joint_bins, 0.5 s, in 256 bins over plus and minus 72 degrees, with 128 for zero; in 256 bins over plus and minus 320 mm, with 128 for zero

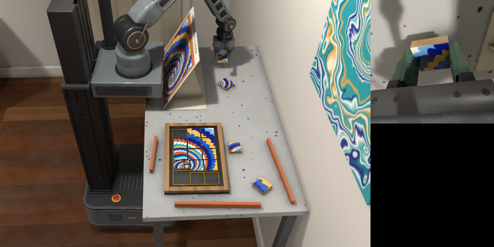R joints -29 46 103 1 31 115, 456 222 885, 0 0 -100, -100 -7 0, 47. Torso joints 587. Base. Camera 262 -1329 2007, 1 70 -71, 100 0 1

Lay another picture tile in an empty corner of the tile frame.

158 117 153 127 114 99 111 128 128 128 128
